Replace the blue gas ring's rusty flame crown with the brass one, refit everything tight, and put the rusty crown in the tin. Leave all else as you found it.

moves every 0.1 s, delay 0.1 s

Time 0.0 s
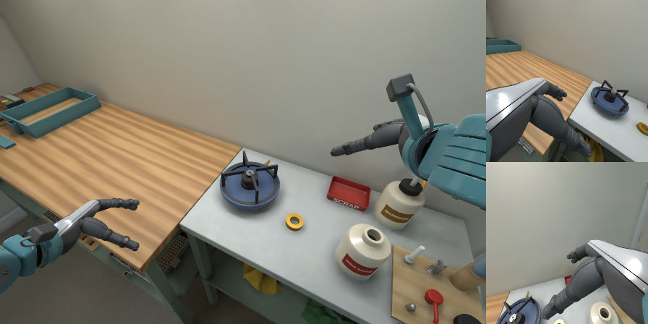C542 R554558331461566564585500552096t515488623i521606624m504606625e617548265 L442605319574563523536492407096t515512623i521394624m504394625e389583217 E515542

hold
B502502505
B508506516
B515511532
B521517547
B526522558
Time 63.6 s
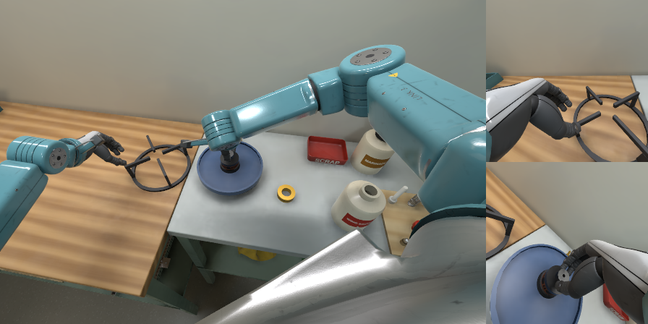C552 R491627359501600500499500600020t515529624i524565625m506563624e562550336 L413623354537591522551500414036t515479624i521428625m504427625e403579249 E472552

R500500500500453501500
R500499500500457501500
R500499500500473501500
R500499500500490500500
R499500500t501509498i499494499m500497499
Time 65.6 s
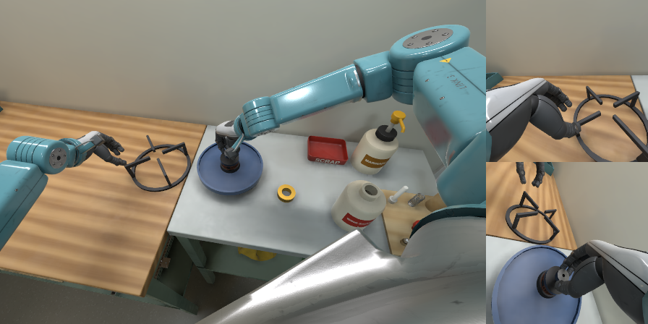C552 R492625359500600500436500577021t516529624i524565625m506564625e573545335 L413623354537591521551500414036t515479624i521428625m504427625e403579249 E472552

Re498497501
hold
hold
R501496499500502500500
R502492499500505500500
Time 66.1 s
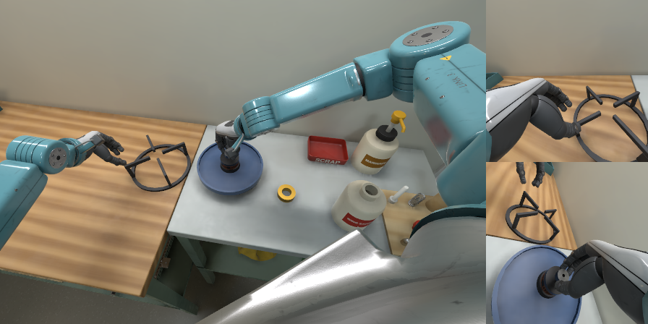C552 R492624359501600500437500578021t516529624i523565625m506563625e573543335 L413622354537591521551500414036t515479624i521428625m504427625e403578249 E472552

R503493497500510500500
R505496496500516500500
R507498494500523500500
R509498493500529500500e489504502
R511499490500534500500
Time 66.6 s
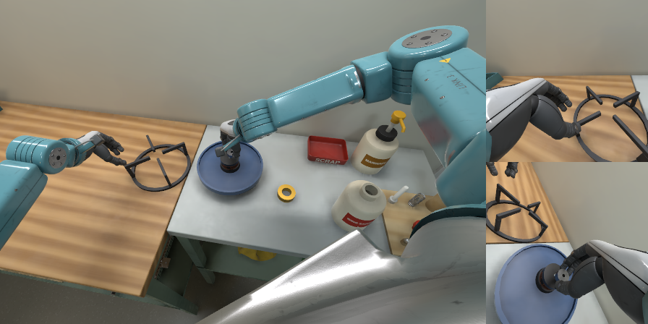C552 R495622356500600500467501594021t516529624i523565625m506563625e571545335 L413622354537591521551500414036t515479624i521428625m504427625e403578249 E472552

R512499489500539500500t500509498i499494499
R513502489500541499500t500510497i499493498m500496498
R513504489500540499500t501511497e476513501
R511508490500536499500t501512497i499492498m500494498e478513500
R510513492500531499500e482515498
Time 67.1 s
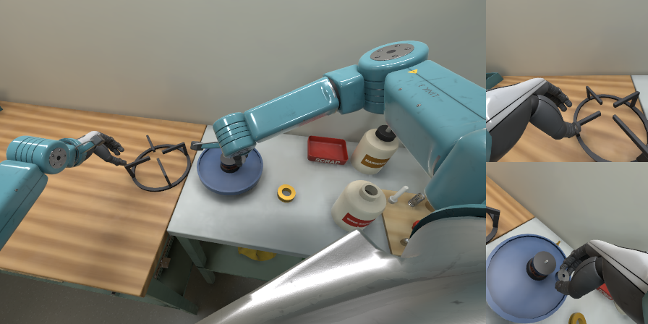C552 R502623351500600500537500593020t515529624i523565625m506563624e561552336 L413622354537591521551500414036t515479624i521428625m504427625e403579249 E472552

R508518494500524500500e486516497
R506521495500518500500
R503522497500510500500t502510497i499493498m499496498
R501522499500504500500t502508498i499495498m500497499
R501517500
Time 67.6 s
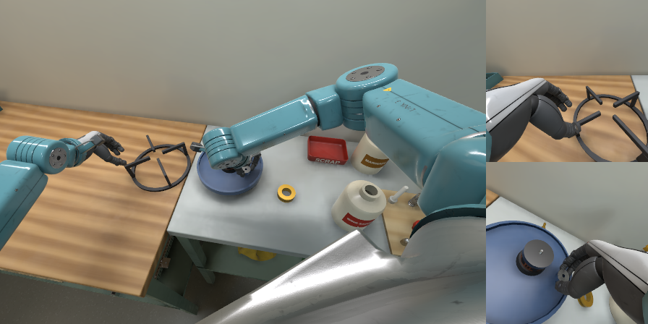C552 R504634349500600500562500578020t515529624i524564625m506563624e556560334 L413622354537591521551500414036t515479624i521428625m504427625e403579249 E472552

R500510500t501509498
hold
R500501500
R500500500
hold
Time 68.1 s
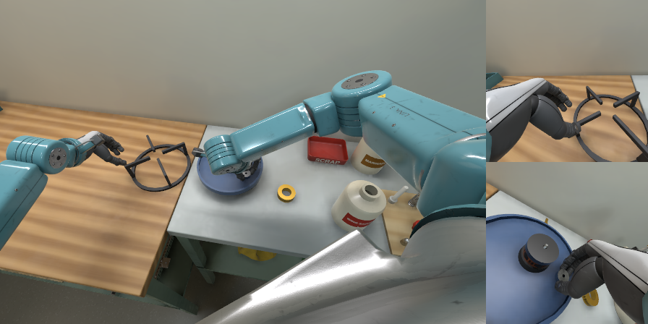C552 R504637349500600500562500579020t515529624i523565625m507563625e555561333 L413622354537591522551500414036t515479624i521428625m504427625e403579249 E472552

Rt501507499i500496499m500498499
Rt500502500i500499500m500499500
Rt500499500i500501500m500501500
Rt500499500i500501500m500501500
Rt500501500i500499500m500499500
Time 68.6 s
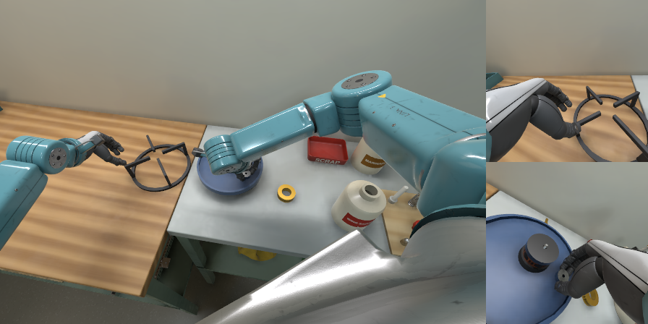C552 R504637349500600500562500579023t515527624i524566625m507564625e555561333 L413622354537591521551500414036t515479624i521428625m504427625e403579249 E472552

R500495500t500500499i499500500m500500499
R500488500t500497500i499504500m500504500
R499479500t500490500i500511500m500513500
R498472502500499500500t500485500i500516500m500517501
R491470508501495501500t500482500i501518500m500519500e500481505
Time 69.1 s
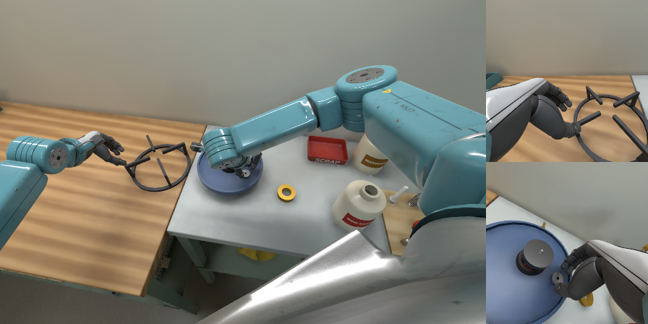C552 R504630349500600500562500579035t515522624i523572625m507571625e556559334 L413622354537591521551500414036t515479624i521428625m504427625e403579249 E472552

R483473515501492502500t500485500i500514500m500515500
R477483519501489502500
R477492520501488502500
R482496516502491502500
R489498509501494501500
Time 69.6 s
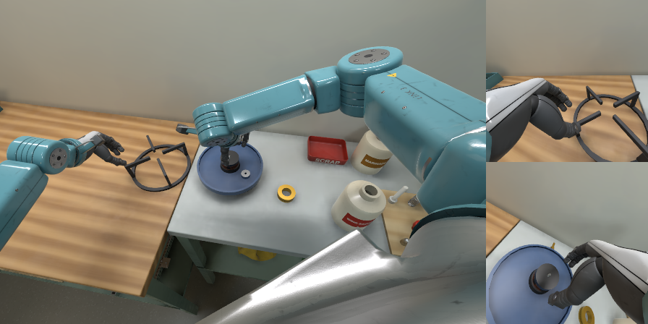C552 R493620358496600502547500588070t515504624i524589625m507589625e553552336 L413623354537591521551500414036t515479624i521428625m504427625e403579249 E472552

R495499504501497501500
hold
hold
hold
hold
R500506500
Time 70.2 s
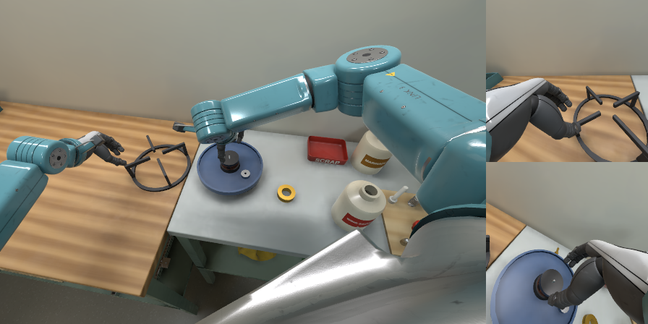C552 R492620359495600502544500590070t515504624i524589625m507589625e553552336 L413623354537591521551500414036t515479624i521428625m504427625e403579249 E472552

R500512500
R499519500
R499523501t500503500i500498500m500497500e494509498
R499521501t500509500i500492500m500492500
R499517501t500512500i500488500m500488500
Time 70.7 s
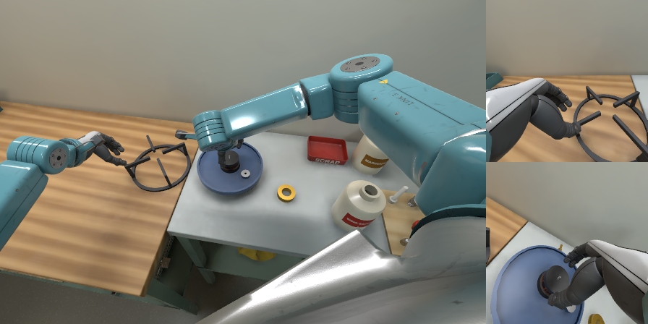C552 R492629359496600502544500590068t515505624i524588625m507588625e551556335 L413622354537591521551500414036t515479624i521428625m504427625e403579249 E472552

R499513500t500512500i500488500m500488500
R499510500t500510500i500489500m500489500
R500506500t500505500i500499500m499500500
Rt501511498i499497499m500499499
Rt501519497i499494499m500496498
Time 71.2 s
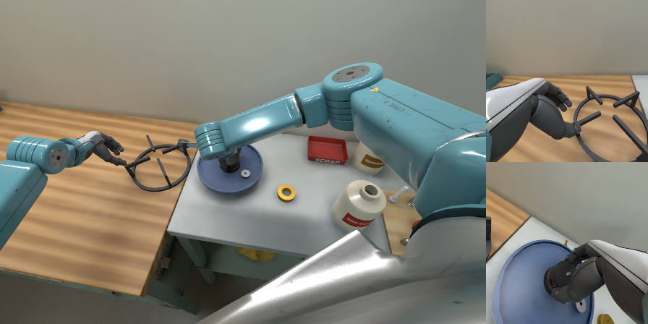C552 R491634359495600502544500590048t515515625i524577626m506577625e550558334 L413622354537591522551500414036t515479624i521428625m504427625e403579249 E472552

Rt501517497i499493499m500494498
Rt501520496i499487498m500488498
hold
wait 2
R500496500
R500491500
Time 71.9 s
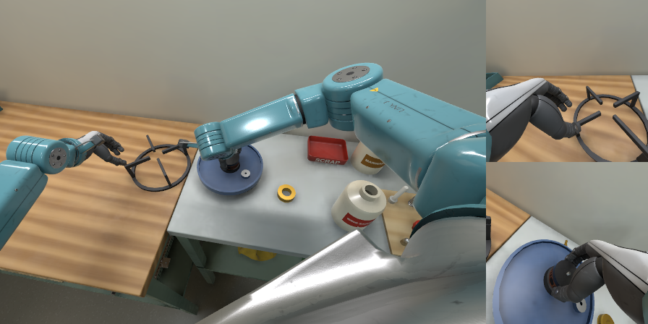C552 R492634359496600502544500590044t516517624i524576625m507576625e550558334 L413622354537591521551500414036t515479624i521428625m504427625e403579249 E472552

R500486500
R500481500
R501475496
R504471489e507484504
R510480471e509490502
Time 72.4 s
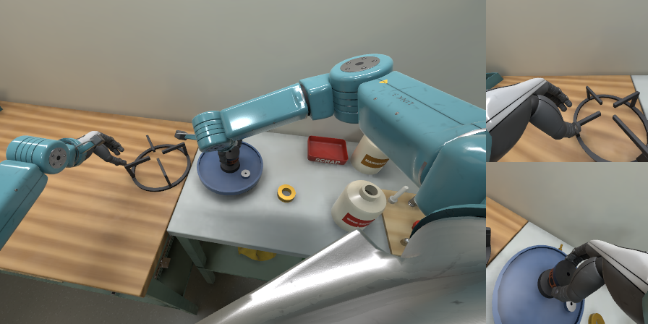C552 R492623357495600502544500590044t516517624i524576625m507576625e553553336 L413622354537591521551500414036t515479624i521428625m504427625e403578249 E472552

R516496454e509503499
R520511445e508513497
R520519444e503520495
R519526445e500525493
R518530448e496528490
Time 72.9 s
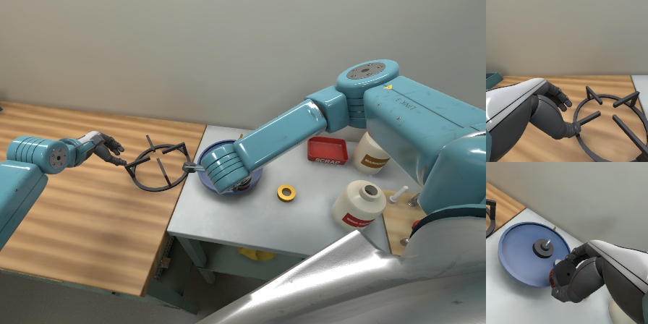C552 R502629330495600503544500590044t516517624i524576625m507576625e556560334 L413622354537591521551500414036t515479624i521428625m504427625e403579249 E472552

R515531458e495527489
R510530470e496524490
R506528485e497518492
R502523495e498512494
R500516499e499507496
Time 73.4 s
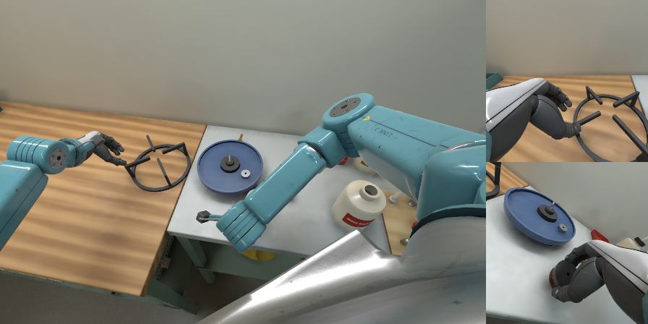C552 R507644316495600503544500590044t516517624i524576625m507576625e554572329 L413623354537591521551500414036t515479624i521428625m504427625e403579249 E472552

R500509500e499504498
R500504500e500501500
Rt500521496
hold
hold
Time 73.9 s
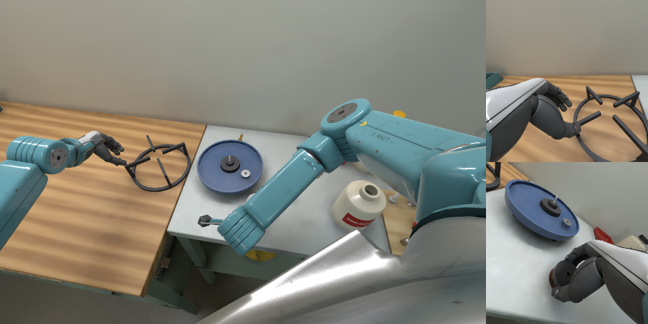C552 R507647316496600502544500590044t515517624i524576625m507576625e553573328 L413622354537591521551500414036t515479624i521428625m504427625e403579249 E472552

hold
R500500500t500511498i499495499m500495498
Rt501500500i500501500m500499500
Rt500499500m500501500
Rt500499500i500502500m500502500
Rt500499500i500502500m500502500
R500499500t500498500i500503500m500503500
R500494500t500492500i500508500m500509500
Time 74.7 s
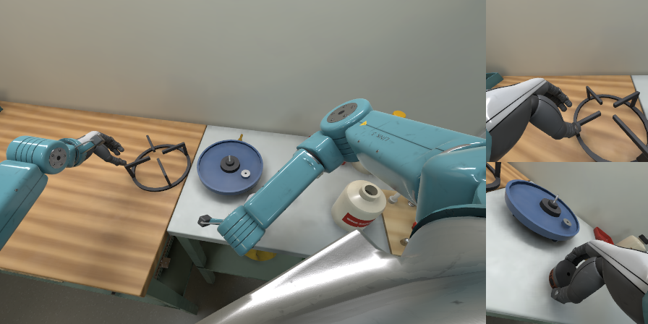C552 R507647316495600502544500590050t515514624i524579625m507578625e554573328 L413622354537591521551500414036t515479624i521428625m504427625e403579249 E472552

R500487500500501500500t500489500i500510500m500511500
R502479501500502501500t500492500
R507474503501504502500
R516481507504509504500e516491504
R526491511506514506500
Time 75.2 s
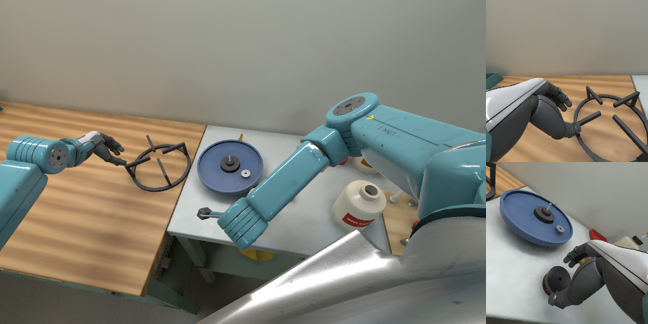C552 R509637317493600504549500587070t515505625i524589625m507589625e558569330 L413622354537591522551500414036t515479624i521428625m504427625e403579249 E472552

R535496515508519508500
R540497517510522510500e545506488
R540497518510523510500e552514478
R538498517509522509500e552518470
R532498515508518508500e543515471
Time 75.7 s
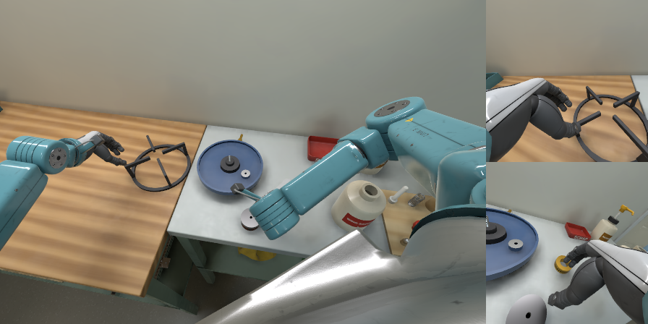C552 R528635326482595524578498563070t515504624i524589625m507589625e582573322 L413622354537591522551500414036t515479624i521428625m504427625e403579249 E472552

R525498511507514506500e531510476
R517499507505509504500e519507483
R510499504504506502500e511505489
R504500502e505503494
R501500501
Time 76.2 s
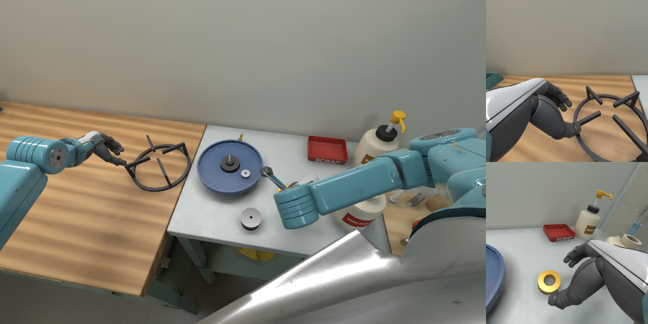C552 R538634332481591537589500546070t515504624i524589625m507589625e593577313 L413622354537591522551500414036t515479624i521428625m504427625e403578249 E472552

hold
hold
hold
R498504502
R497510504e499506497
R496516507e498511493
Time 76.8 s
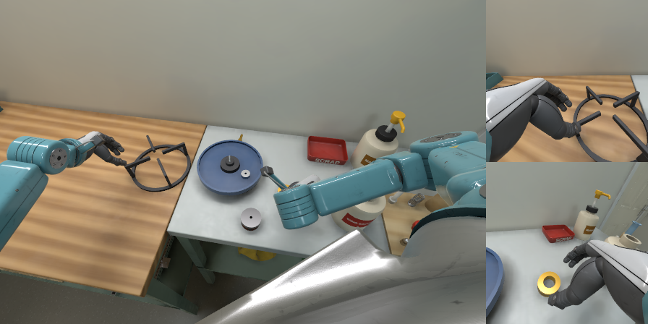C552 R537635332481591537589500546070t515504624i524589625m507589625e592578313 L413623354537591521551500414036t515479624i521428625m504427625e403579249 E472552

R496521510t500503500i499497500m500497500e498513491
R496519509t500508500i499491500m500492500e498513491
R496516507t500512500i500488500m500488500e498511491
R497512505t500511500i500488500m500488500e498509492
R498509504t500510500i500490500m500489500e499506494
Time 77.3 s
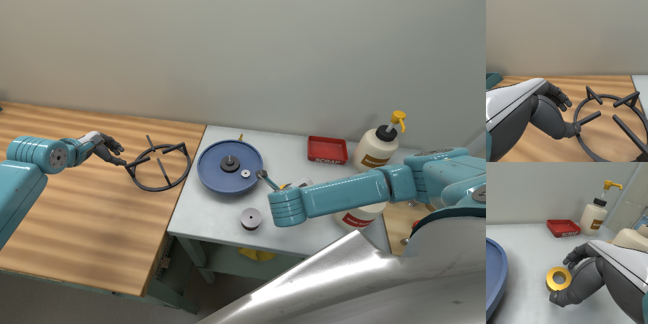C552 R535644336481591537589500546056t515511625i524581625m507583625e591583309 L413622354537591521551500414036t515479624i521428625m504427625e403579249 E472552

Rt500497500i500499500m500495500e500505495
Rt500502500i500498500m500499500
Rt501511498i499496499m500497498e502504495
R500501500t501519497i499493499m499494498
Rt501519497i499492499m499493498e502504494
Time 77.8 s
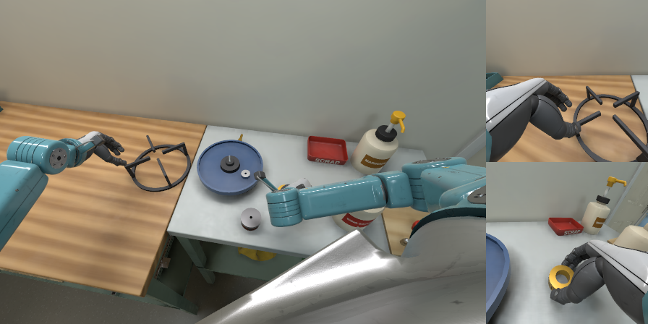C552 R535646337481591537589500546047t515514624i524576625m507576625e591586306 L413623354537591521551500414036t515479624i521428625m504427625e403579249 E472552

Rt501519497i499490498m499490498
Ri499489498m500490498
Rt501519497
hold
hold
R500494500e503503495
